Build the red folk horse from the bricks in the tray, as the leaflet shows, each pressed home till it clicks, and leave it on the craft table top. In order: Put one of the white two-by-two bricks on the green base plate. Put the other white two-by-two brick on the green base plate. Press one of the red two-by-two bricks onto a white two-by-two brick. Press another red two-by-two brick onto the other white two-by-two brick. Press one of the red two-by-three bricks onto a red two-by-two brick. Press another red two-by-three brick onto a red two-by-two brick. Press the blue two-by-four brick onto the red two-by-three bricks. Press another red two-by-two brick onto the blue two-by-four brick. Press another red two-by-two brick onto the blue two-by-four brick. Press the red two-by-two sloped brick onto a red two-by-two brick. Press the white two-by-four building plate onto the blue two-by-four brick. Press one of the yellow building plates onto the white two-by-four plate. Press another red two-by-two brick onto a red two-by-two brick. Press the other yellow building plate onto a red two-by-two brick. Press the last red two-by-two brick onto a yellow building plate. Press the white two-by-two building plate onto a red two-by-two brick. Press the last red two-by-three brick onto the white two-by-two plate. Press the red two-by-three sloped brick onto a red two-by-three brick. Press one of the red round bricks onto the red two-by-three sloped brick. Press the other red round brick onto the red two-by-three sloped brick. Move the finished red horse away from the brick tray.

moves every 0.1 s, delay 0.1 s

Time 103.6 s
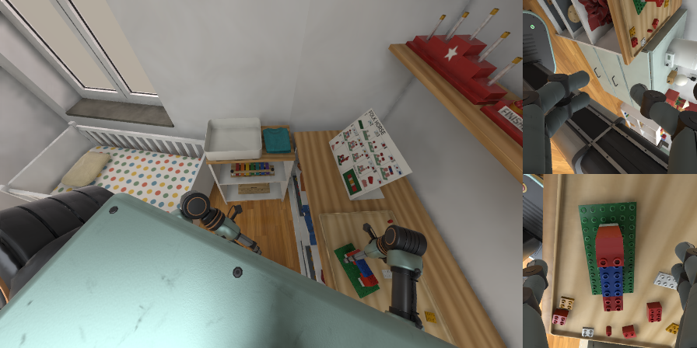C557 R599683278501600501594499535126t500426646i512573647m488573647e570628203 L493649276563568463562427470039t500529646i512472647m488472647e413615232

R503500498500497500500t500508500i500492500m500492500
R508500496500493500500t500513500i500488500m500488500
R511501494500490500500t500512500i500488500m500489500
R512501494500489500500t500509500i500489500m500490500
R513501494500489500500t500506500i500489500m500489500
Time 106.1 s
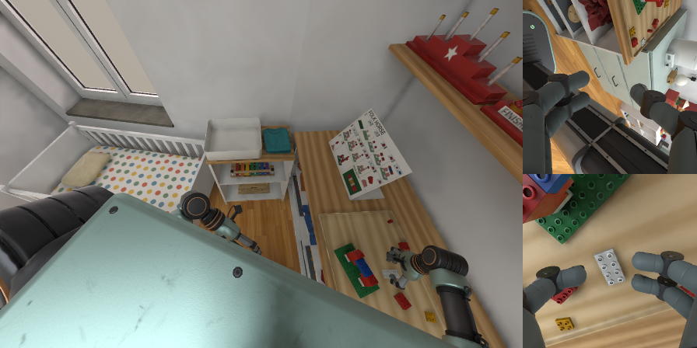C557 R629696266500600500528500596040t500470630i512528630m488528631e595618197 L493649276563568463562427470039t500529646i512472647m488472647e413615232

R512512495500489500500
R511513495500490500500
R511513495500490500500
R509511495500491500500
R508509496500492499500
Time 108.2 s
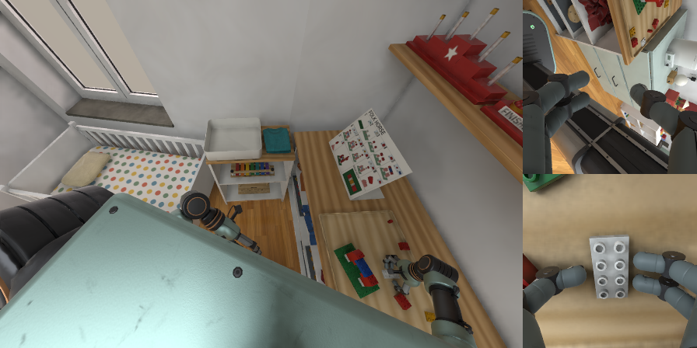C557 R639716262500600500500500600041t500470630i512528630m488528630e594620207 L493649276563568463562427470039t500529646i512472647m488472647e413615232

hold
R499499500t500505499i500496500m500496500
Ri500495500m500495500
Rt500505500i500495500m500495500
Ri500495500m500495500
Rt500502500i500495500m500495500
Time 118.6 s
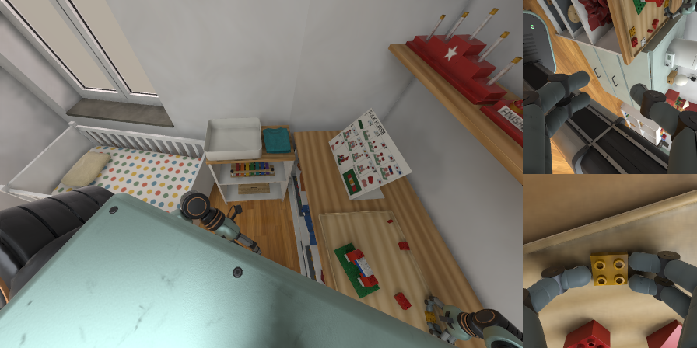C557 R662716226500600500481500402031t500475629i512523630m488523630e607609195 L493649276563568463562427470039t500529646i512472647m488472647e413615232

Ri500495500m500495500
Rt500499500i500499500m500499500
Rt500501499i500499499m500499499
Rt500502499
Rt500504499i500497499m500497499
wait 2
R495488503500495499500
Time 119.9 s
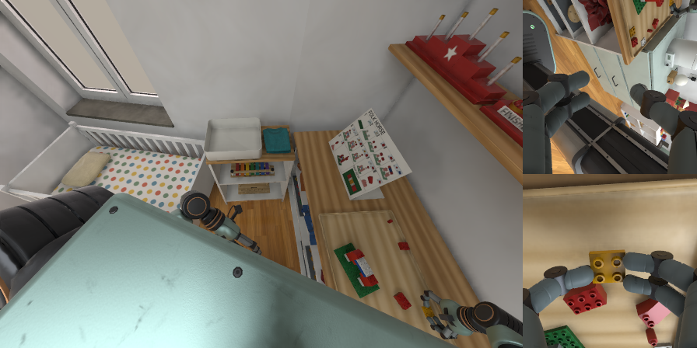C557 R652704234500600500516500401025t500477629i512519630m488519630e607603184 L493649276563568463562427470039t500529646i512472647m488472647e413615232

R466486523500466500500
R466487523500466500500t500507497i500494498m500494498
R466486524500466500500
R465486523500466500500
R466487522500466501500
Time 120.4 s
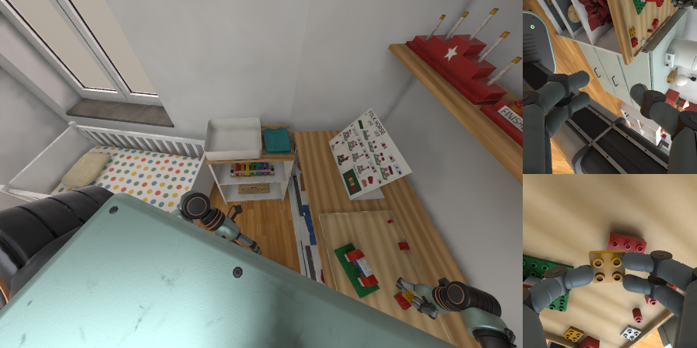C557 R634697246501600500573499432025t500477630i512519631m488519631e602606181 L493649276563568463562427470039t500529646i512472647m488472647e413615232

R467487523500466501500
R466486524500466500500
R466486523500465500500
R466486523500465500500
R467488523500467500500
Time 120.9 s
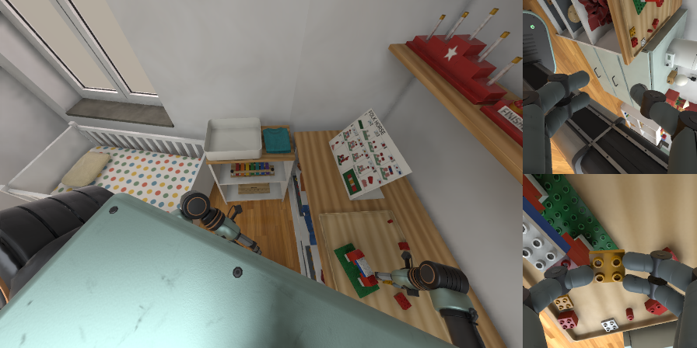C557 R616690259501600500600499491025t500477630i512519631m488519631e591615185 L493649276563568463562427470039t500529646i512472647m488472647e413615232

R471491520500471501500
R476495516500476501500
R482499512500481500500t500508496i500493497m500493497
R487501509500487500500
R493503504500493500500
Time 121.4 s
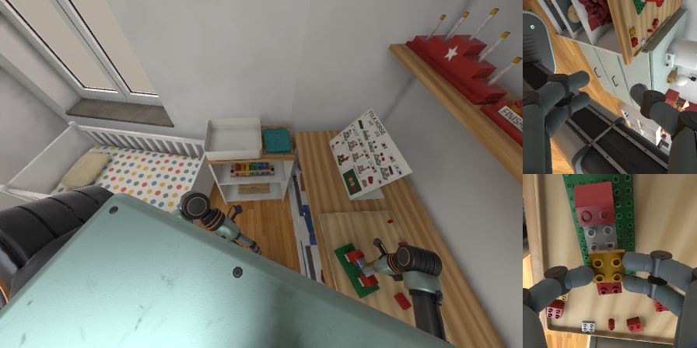C557 R604688267500600500595500532025t500477630i512519631m488519631e579623192 L493649276563568463562427470039t500529646i512472647m488472647e413615232

R498505501
R500503499
hold
hold
hold
hold
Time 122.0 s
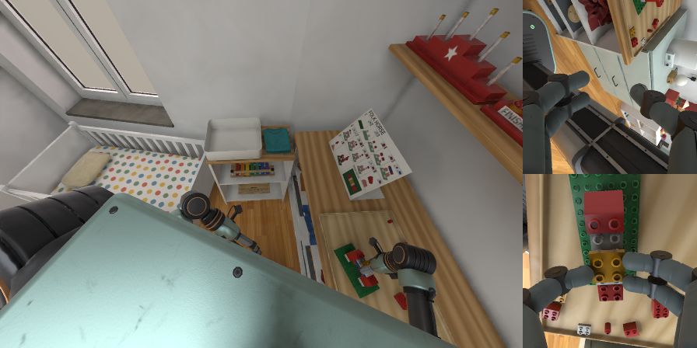C557 R604689267500600500594500534025t500477630i512519631m488519631e578624192 L493649276563568463562427470039t500529646i512472647m488472647e413615232

hold
R500500499
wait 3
R500502500
R500503500
R499503500
R499502499
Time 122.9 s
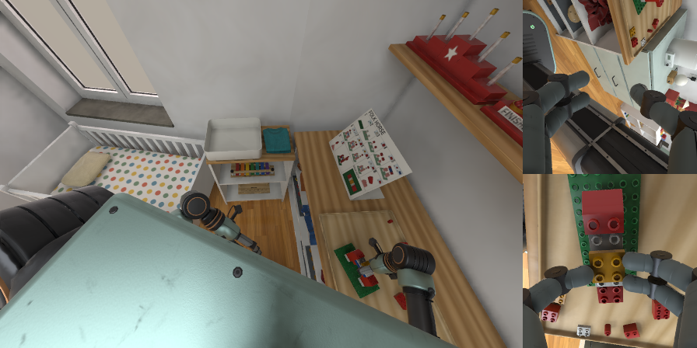C557 R604691267500600500594500534025t500477630i512519631m488519631e577624193 L493649276563568463562427470039t500529646i512472647m488472647e413615232

R499502499
R500502499
R500501500
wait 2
R500502500
R500504500
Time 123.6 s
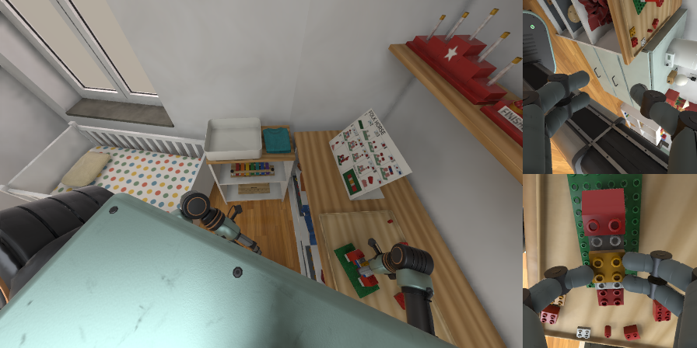C557 R604692267500600500594500534025t500477630i512519631m488519631e577624193 L493649276563568463562427470039t500529646i512472647m488472647e413615232

R500506500
R500507500
R500507500500500500500
R499507499i500494498m500494498
R499508499500500500500
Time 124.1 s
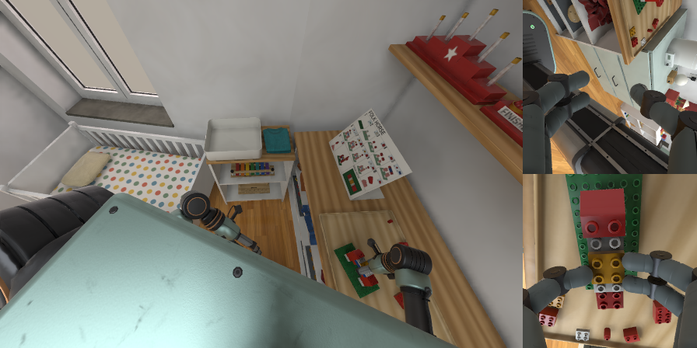C557 R604693268501600501594499534025t500476629i512519630m488519630e577624194 L493649276563568463561427470039t500529646i512472647m488472647e414615232

hold
hold
R500504499t500504499i500496499m500496499
R500501499t500500501i500499500m500499500
R500500499t500498500i500501500m500501500
Rt500497500i500503500m500503500
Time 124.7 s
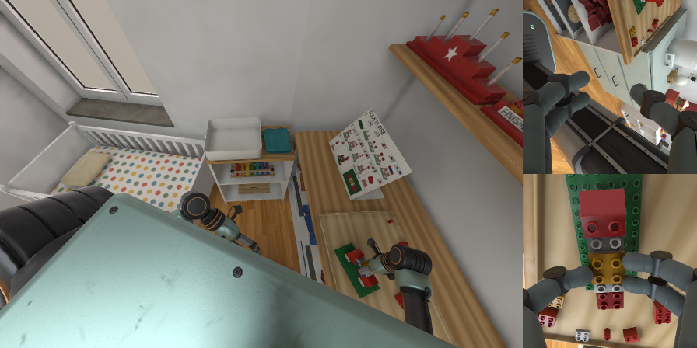C557 R604693267500600501594499534026t500476629i512519630m488519630e577624193 L493649276563568463562427470039t500529646i512472647m488472647e413615232

Rt500495500i500505500m500505500
R499499498t500494500i500508500m500508500
R497491491500502500500t500497500i500507500
R496485482500504500500
R494489472500506500500m500503500
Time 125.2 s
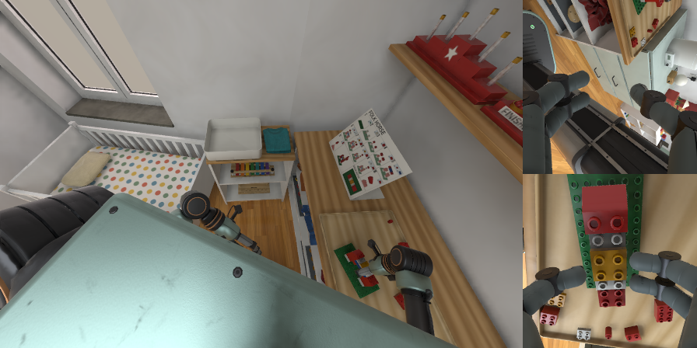C557 R603691264500600500595499532040t500470629i512527630m488527630e578622188 L493649276563568463562427470039t500529646i512472647m488472647e413615232

R492497463500508500500
R489508453500510500500m500501501
R488517446500511500500
R487523443500512501500
R487525446500512501500
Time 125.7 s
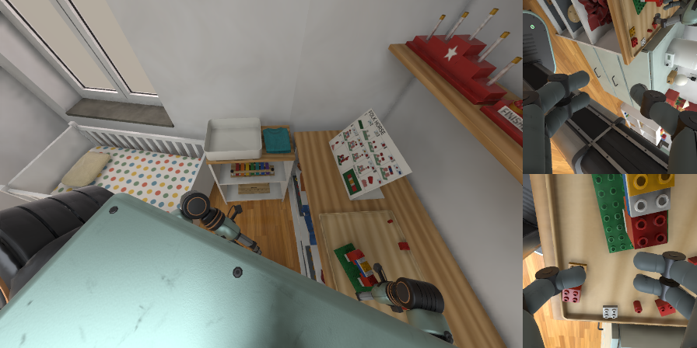C557 R598694241501600500599499515041t500470629i512528630m488529631e581607165 L493649276563568463562427470039t500529646i512472647m488472647e413615232

R489524454500511500500
R492521463500509500500
R494517472500506500500
R495513480500504500500
R497507490
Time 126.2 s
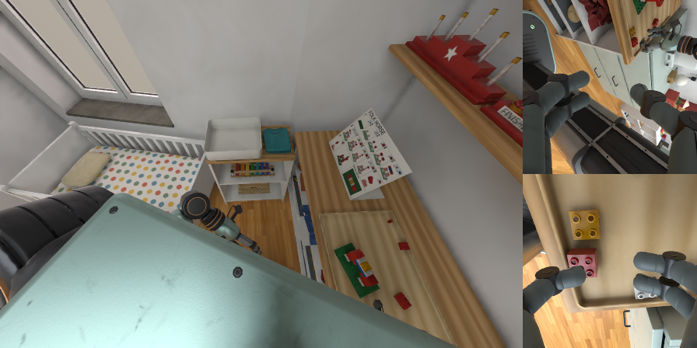C557 R593706219500600501600500498041t500470629i512528630m488529631e577600157 L493649276563568463562427470039t500529646i512472647m488472647e413615232

R499503497
hold
hold
R500499501
R500499501
hold
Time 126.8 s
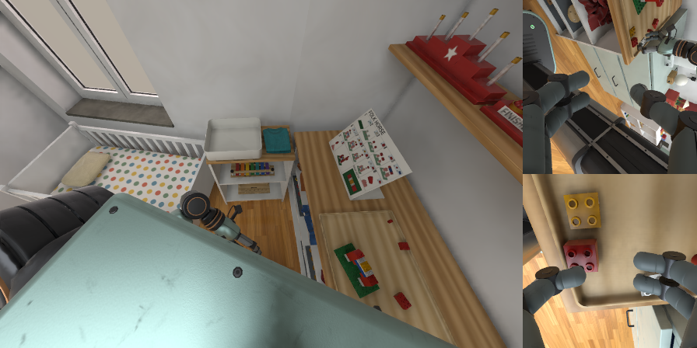C557 R593707218500600501600500497041t500470629i512528630m488529631e577600157 L493649276563568463562427470039t500529646i512472647m488472647e413615232

hold
hold
R500499501
hold
R500500501
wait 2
R500504501
R500508502500501500500
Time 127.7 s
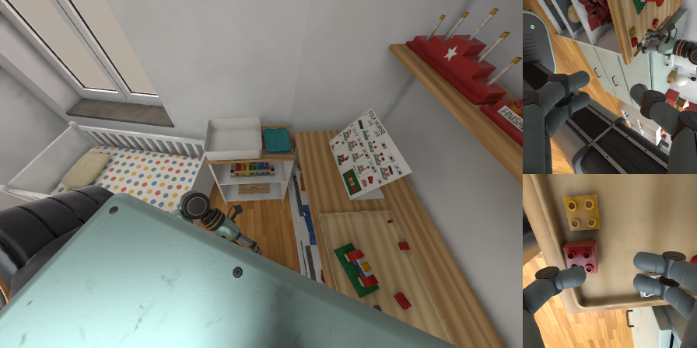C557 R593708218500600501600500497041t500470629i512528630m488529631e576601157 L493649276563568463562427470039t500529646i512472647m488472647e413615232

R500509501
R500507500
R499504500
R500502500
R505502501t500499502
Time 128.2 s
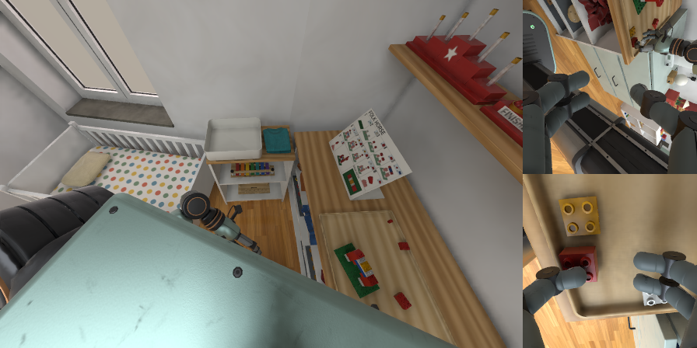C557 R593711218500600501600500497040t500471628i512528630m488529631e575603159 L493649276563568463562427470039t500529646i512472647m488472647e413615232

R510501502t500499503
R513501502t500499503
R514502502
R513503503t500500503
R513502503t500500502
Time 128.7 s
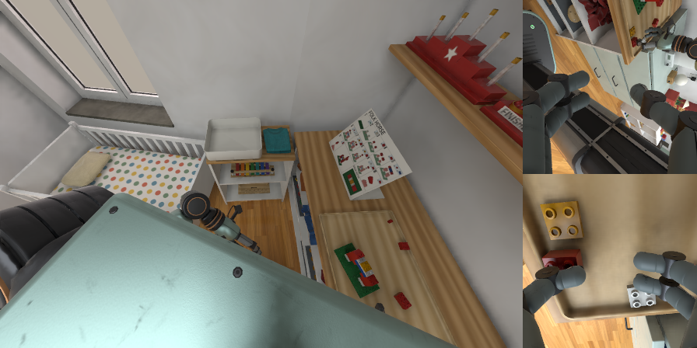C557 R598711219499600501600501497041t500470630i512528630m488529631e580603160 L493649276563568463562427470039t500529646i512472647m488472647e413615232

R512501503t500500501
R511500502
R511499502t500500499
R511499502t500501499
R507499501
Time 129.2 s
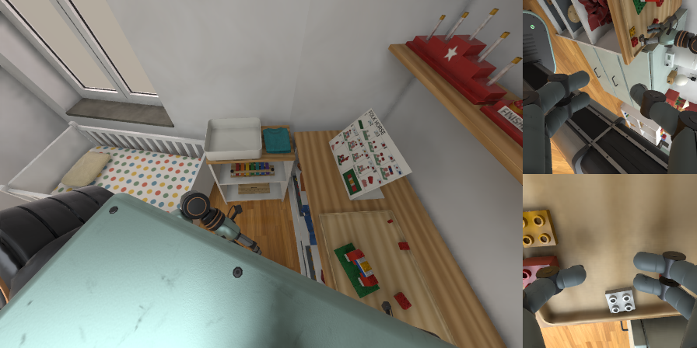C557 R605711220500600501600500497041t500470630i512528630m488529631e584603162 L493649276563568463562427470039t500529646i512472647m488472647e413615232

R502499500t500500499
R499496500
R498492500
R494491500
R490493501
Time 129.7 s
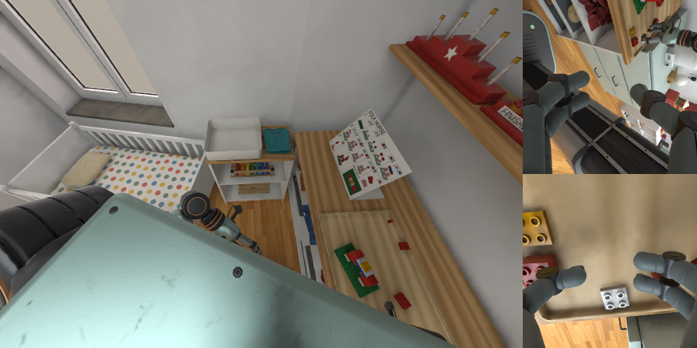C557 R604709220500600500600500497041t500470629i512528630m488529631e585601161 L493649276563568463562427470039t500529646i512472647m488472647e413615232

R489495501
R489496500
R488497501
R489499501
R493500500
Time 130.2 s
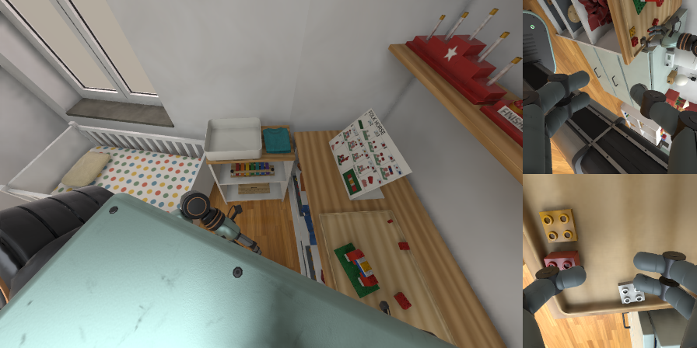C557 R598707221500600501600500496041t500470629i512528630m488529631e581601159 L493649276563568463562427470039t500529646i512472647m488472647e413615232

hold
hold
hold
R490501496
R480502492
R477503494
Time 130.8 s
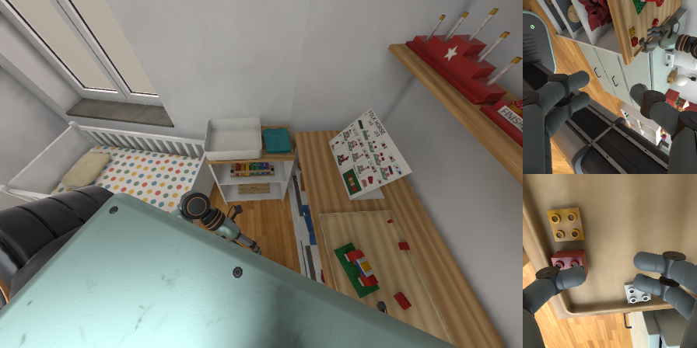C557 R594708219500600500600500497041t500470629i512528630m488529631e576601157 L493649276563568463562427470039t500529646i512472647m488472647e413615232

R480503498
R486505500
R492506501
R496508501
R499508501
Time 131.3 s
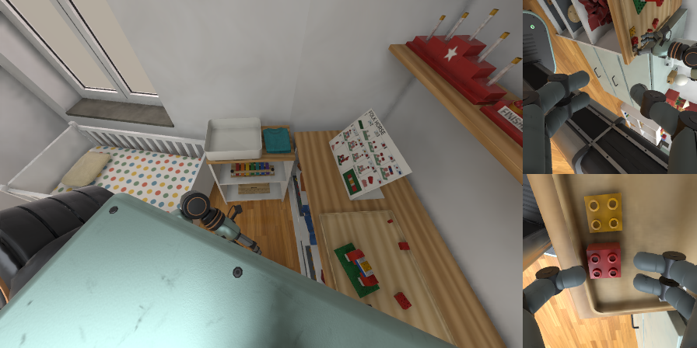C557 R587710218500600501600500497041t500470629i512528630m488529631e568604158 L493649276563568463562427470039t500529646i512472647m488472647e413615232

R501505500
R502501500
R505500500
R508500500
R510500500
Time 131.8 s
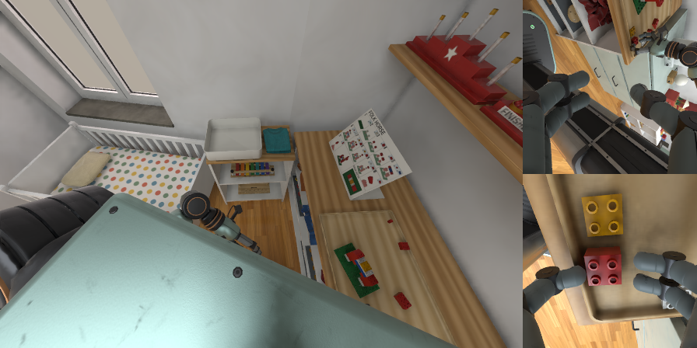C557 R589713218500600501600500497041t500470629i512528630m488529631e570605159 L493649276563568463562427470039t500529646i512472647m488472647e413615232

R510500500
R509500500
R507500500
R504500500
hold
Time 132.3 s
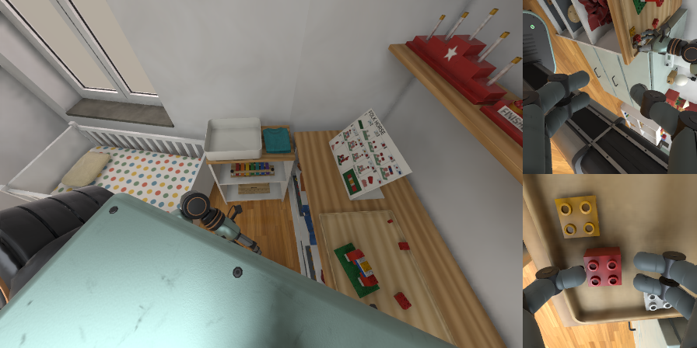C557 R593713218500600500600500496041t500470629i512528630m488529631e574604159 L493649276563568463562427470039t500529646i512472647m488472647e413615232

R497499501
R494499501
hold
hold
hold
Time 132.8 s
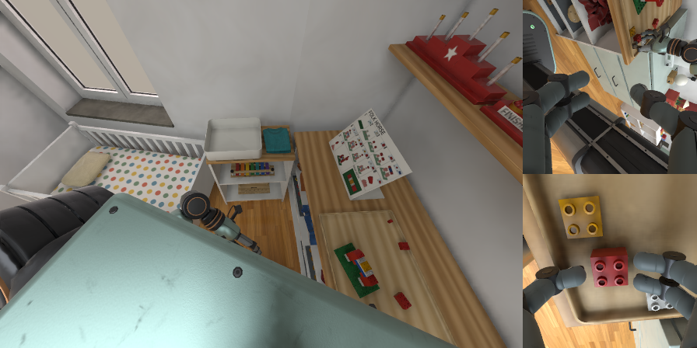C557 R592713218500600501600500497041t500470629i512528630m488529631e572605159 L493649276563568463562427470039t500529646i512472647m488472647e413615232

R500501500499499500500
R500502500499497500500
R500502500
R500503500
hold
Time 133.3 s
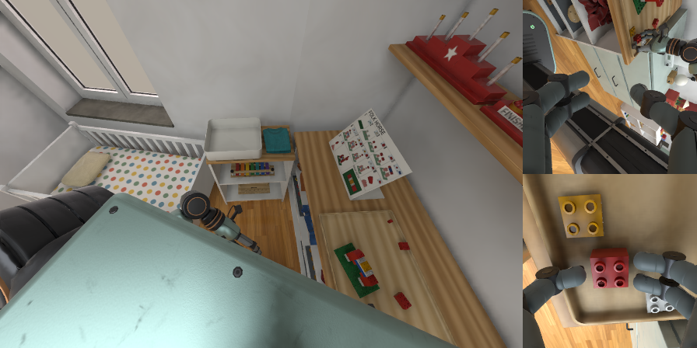C557 R592714218500600500600500499041t500470629i512528630m488529631e572606160 L493649276563568463562427470039t500529646i512472647m488472647e413615232

R500502501
Rt500500501
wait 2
Rt500505501i500495501m500495500
hold
Ri500495500m500495499
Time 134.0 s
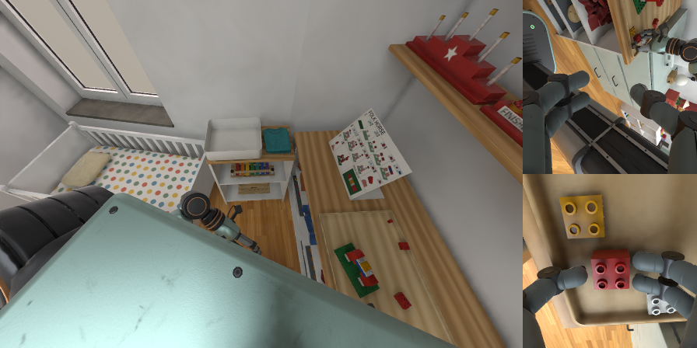C557 R592714219499600500600501499034t500474629i512525631m488525631e572606160 L493649276563568463562427470039t500529646i512472647m488472647e413615232

Rt500503500i500495500m500495500
Ri500495500m500495500
Rt500503500i500495500m500495500
Rt500501499i500498499m500498499
Rt500508496i500494497m500494497
Rt500514493i500490494m500490495
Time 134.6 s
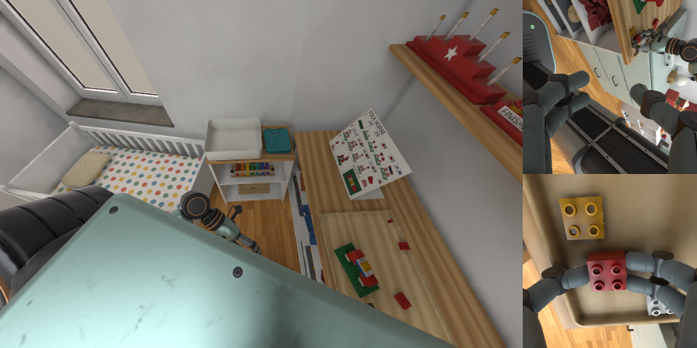C557 R592714219499600500600501499028t500475629i512520631m488520630e572606160 L493649276563568463562427470039t500529646i512472647m488472647e413615232

Rt500515492i500489494m500489494
Rt500516493i500487494m500487494
Ri500487495m500487495
hold
hold
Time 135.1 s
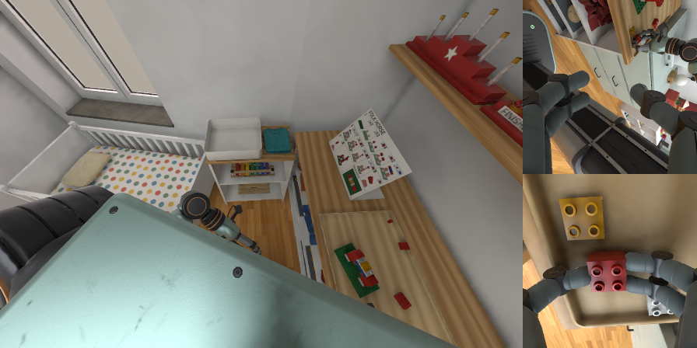C557 R592714219499600500600501499026t500476629i512519630m488519630e572606160 L493649276563568463562427470039t500529646i512472647m488472647e413615232

hold
R503485505500498499500
R506470512500497499500
R509465520500495500500
R511468527500493500500
R514471535500491500500
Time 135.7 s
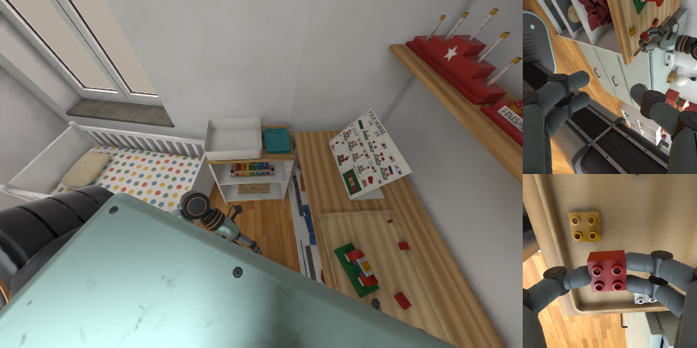C557 R595702225500600500600500505026t500477629i512519630m488520630e581602160 L493649276563568463562427470039t500529646i512472647m488472647e413615232

R517474541500489500500
R518476543500489500500
R517478541500489500500
R515483537500490500500
R512491531500492500500
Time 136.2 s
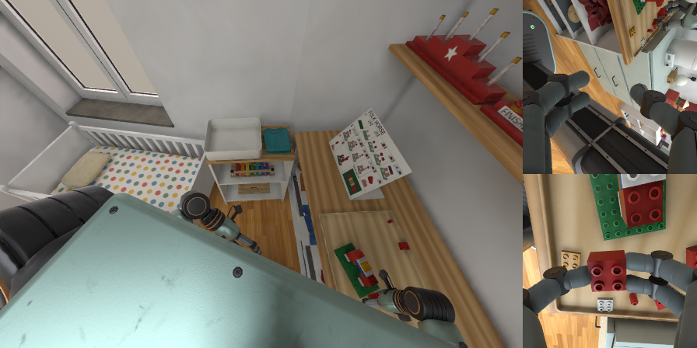C557 R604689246500600500597500525026t500477629i512519630m488520630e588610173 L493649276563568463562427470039t500529646i512472647m488472647e413615232

R509497523500494500500
R506501517500495500500
R503505508
R500507502
hold
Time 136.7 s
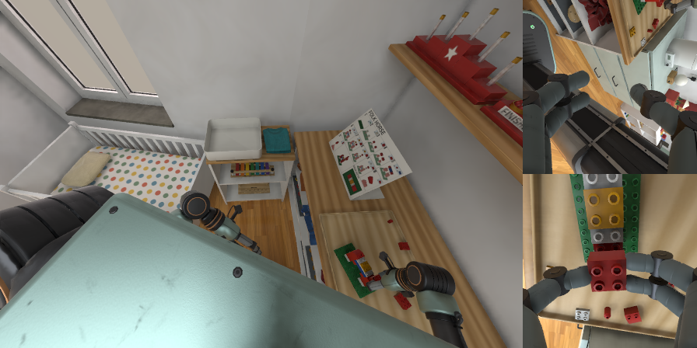C557 R608690256500600500594500533026t500477629i512519630m488520630e586616181 L493649276563568463562427470039t500529646i512472647m488472647e413615232

R500501499
R500500499
hold
hold
hold
R499501501
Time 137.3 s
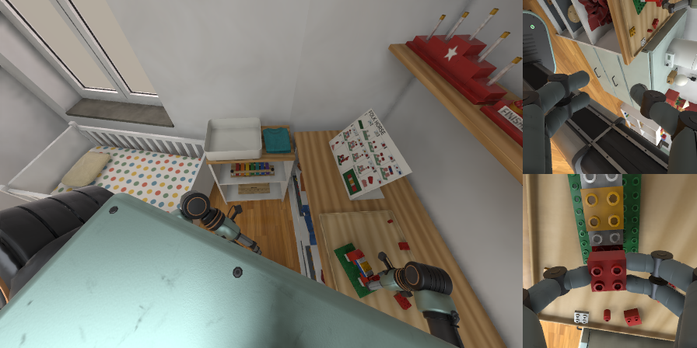C557 R608690256500600500594500533026t500477629i512519630m488520630e586616181 L493649276563568463562427470039t500529646i512472647m488472647e413615232

R498503502500501500500
R499503502
R499503501
R499503501
R500502500
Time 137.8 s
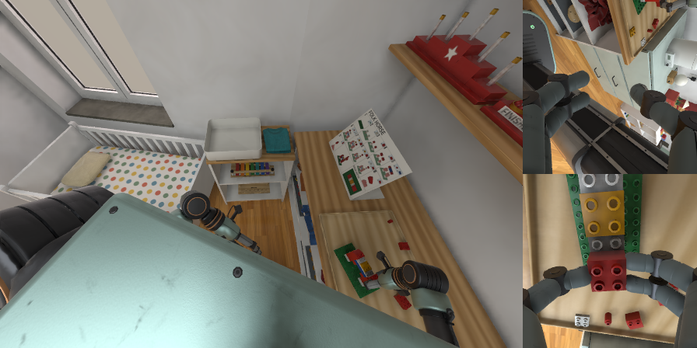C557 R607692257500600500595500532026t500477629i512519630m488520630e584618182 L493649276563568463562427470039t500529646i512472647m488472647e413615232

R500501500
hold
hold
R500503500
R500504500
R500505499
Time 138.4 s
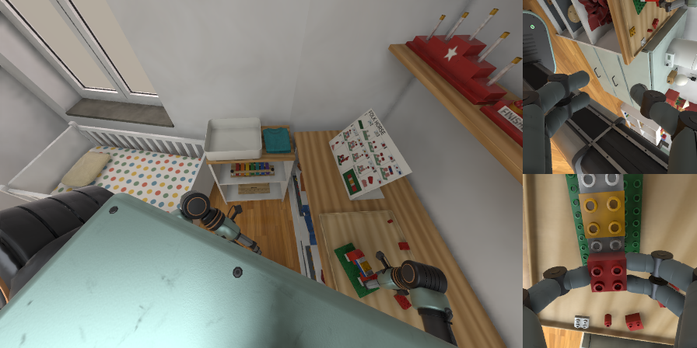C557 R608693257500600500595500533026t500477629i512519630m488520630e584618183 L493649276563568463562427470039t500529646i512472647m488472647e413615232

R500507499
R500508499
R500508499
hold
hold
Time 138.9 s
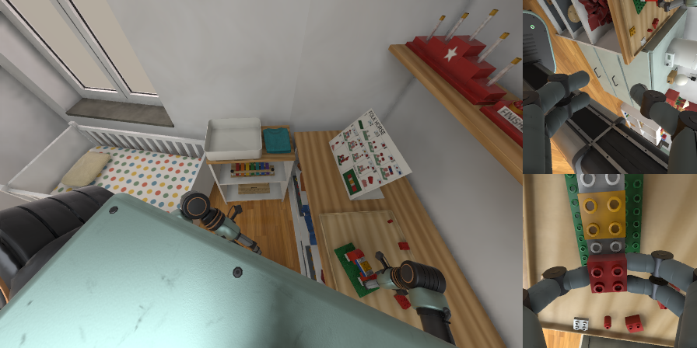C557 R608694257500600500594500533026t500477628i512519630m488520630e584618184 L493649276563568463561427470039t500529646i512472647m488472647e414615232

hold
R500504499t500508497i500493498m500493498
R500501499t500501500i500499500m500499500
R500501499t500498500i500501500m500501500
Rt500497500i500503500m500503500
Rt500497500i500504500m500504500
